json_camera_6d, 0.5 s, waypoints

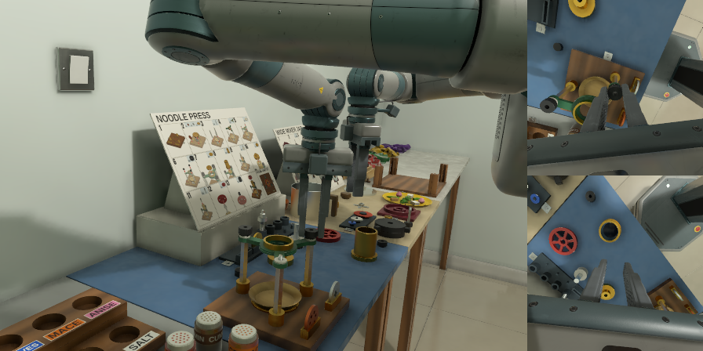R 224 34 1071, -5 97 22, 18 23 -96, 32. L 94 108 861, -5 97 23, 100 6 -4, 26. Base. Camera 449, 5 -97 -22
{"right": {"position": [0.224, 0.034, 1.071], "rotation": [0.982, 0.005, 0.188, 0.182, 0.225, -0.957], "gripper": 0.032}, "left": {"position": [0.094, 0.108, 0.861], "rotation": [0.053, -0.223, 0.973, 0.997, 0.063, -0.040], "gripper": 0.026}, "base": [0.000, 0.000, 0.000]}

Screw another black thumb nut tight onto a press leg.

{"right": {"position": [0.224, 0.034, 1.071], "rotation": [0.982, 0.005, 0.188, 0.182, 0.225, -0.957], "gripper": 0.032}, "left": {"position": [0.094, 0.114, 0.861], "rotation": [0.972, 0.001, 0.237, 0.230, 0.226, -0.947], "gripper": 0.000}, "base": [0.000, 0.000, 0.000]}
